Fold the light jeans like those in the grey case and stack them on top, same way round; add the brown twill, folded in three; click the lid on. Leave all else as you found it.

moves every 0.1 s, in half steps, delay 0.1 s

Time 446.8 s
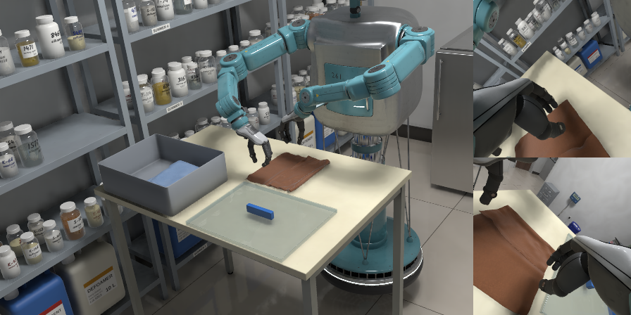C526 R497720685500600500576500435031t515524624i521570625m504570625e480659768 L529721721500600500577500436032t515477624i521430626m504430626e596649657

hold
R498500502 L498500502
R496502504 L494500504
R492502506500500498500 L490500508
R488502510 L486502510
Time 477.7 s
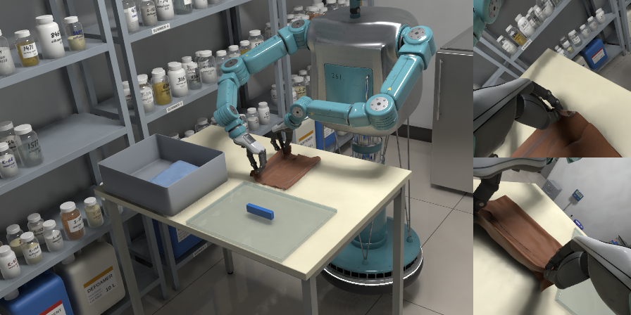C526 R493730689499600501576502435000t516543622i520556624m504553622e481664769 L519730724497600503576504435000t517455622i527447625m504449623e598679667

R506488496504500502500 L508488496502500502500i494516492
R508486494504500504500 L510486494502500504500
R510484492504498506500 L512486490504500504500i497518492m501507497
R512482490506500508500 L514486490506500506500
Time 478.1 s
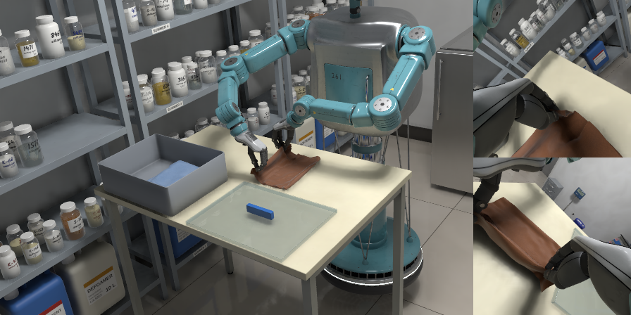C526 R495727688495600504576506436000t516543622i520556624m504553622e481662768 L521727722494600505576508436000t513454622i518444625m504447624e602679665

R514484488506500508500 L516488488506500506500
R516486484506500508500 L518490486506500508500e530500478
R518490484508500508500 L520492486508500508500e532500478
R520490484508500508500 L520492486508500508500
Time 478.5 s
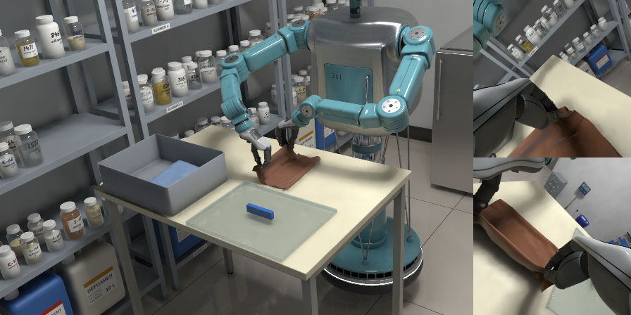C526 R497724685490599508576512436000t516543622i520556624m504553622e481660765 L524725720489599509576514436000t513454622i518444625m504447624e606680662

R520494484508500508500 L520496486508500508500
R520498482508500508500 L520500484508500508500
R518502482508500508500 L520502484508500510500
R520506484506500510500 L520504486508500510500
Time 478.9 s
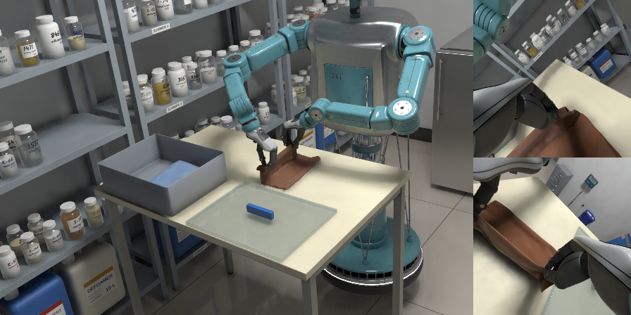C526 R502723682484598514575522437000t516543622i520556624m504553622e484657757 L529724717482597515574523437000t513455622i518444625m504447624e616681657

R520510484506500510500 L518508486508500508500
R518512484508500508500 L518512488508500508500
R516512484508500508500 L518512486508500508500
R518514486508500510500 L518514488508500508500
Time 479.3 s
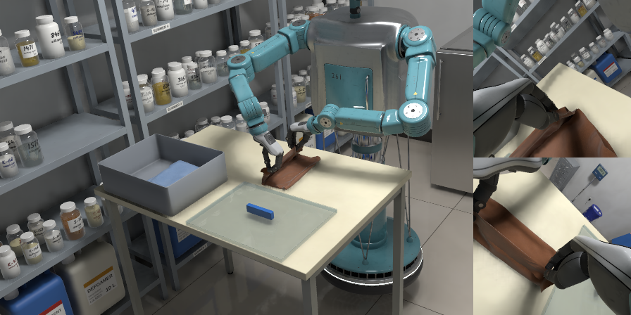C526 R505725679478596519573529438000t516543622i520556624m504553622e487657752 L532726715477595520573531439000t513455622i518444625m504447624e622683656

R518514486508500510500 L516514488508500508500
R516516488508500510500 L514516490506500508500
R514518488506500508500 L514518490506500506500
R512518490506500506500 L512518490506500506500
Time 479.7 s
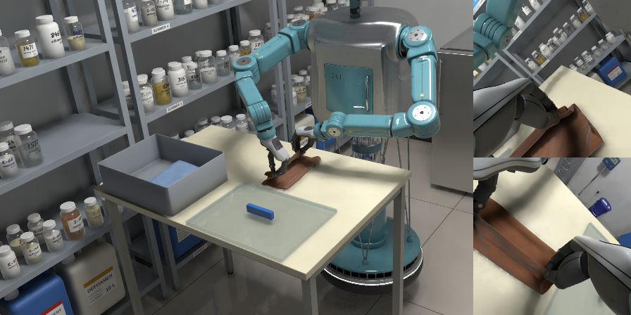C526 R508728677471593524571538440000t516543622i520556624m504553622e492657746 L535729712471593524571538440000t513455622i518445625m504447624e629685656

R508518492504500506500 L508516492504500504500
R506514494504500504500e514498484 L506512496502500504500
R504510498502500502500 L504508498
R502506498 L502506498502500502500
